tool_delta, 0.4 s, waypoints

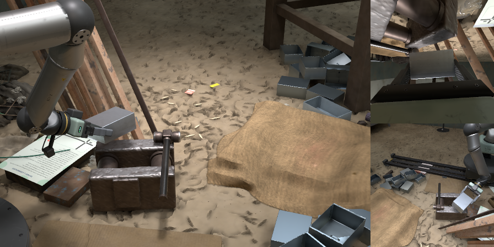R -278 734 1219, 63 50 59, -72 11 68, 92. Base. Camera 951, -1 51 86, 100 2 0

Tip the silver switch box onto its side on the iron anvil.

R500490478521507477490
